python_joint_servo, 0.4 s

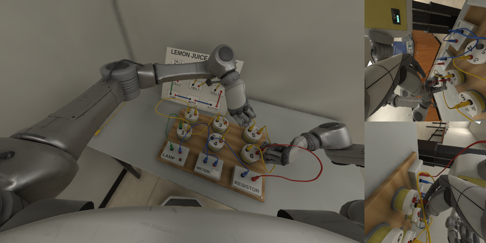R joints 46 96 -100 112 -13 59 -32, 366 -313 102, 42 76 -50, -87 49 1, 0, tips 18 39 122, 20 61 123, 7 48 68, -11 47 60. L joints 79 14 -74 73 -43 74 33, 431 -232 228, -15 -73 -67, 98 -19 0, 10, tips 17 -32 122, 18 -70 124, 7 -47 80, -11 -43 71. Torso joints 778. Base. Camera 128 0 617, 59 2 -81, 4 -100 0
right.servo_j([0.803, 1.669, -1.742, 1.947, -0.219, 1.026, -0.554])
right.gripper.move(0.000)
right.move_thumb(0.018, 0.039, 0.122)
right.move_index(0.020, 0.061, 0.123)
right.move_middle(0.007, 0.048, 0.068)
right.move_ring(-0.011, 0.047, 0.060)
left.servo_j([1.374, 0.252, -1.294, 1.275, -0.754, 1.288, 0.581])
left.gripper.move(0.010)
left.move_thumb(0.017, -0.032, 0.122)
left.move_index(0.018, -0.070, 0.124)
left.move_middle(0.007, -0.047, 0.080)
left.move_ring(-0.011, -0.043, 0.071)
torso.move(0.778)
base.move(0.000, 0.000, 0.000)

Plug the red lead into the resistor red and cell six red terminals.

right.servo_j([0.800, 1.663, -1.743, 1.939, -0.219, 1.025, -0.557])
right.move_thumb(0.019, 0.052, 0.117)
right.move_index(0.022, 0.050, 0.118)
right.move_ring(-0.011, 0.046, 0.060)
left.servo_j([1.374, 0.251, -1.294, 1.273, -0.753, 1.289, 0.581])
left.move_thumb(0.016, -0.031, 0.122)
left.move_index(0.017, -0.070, 0.124)
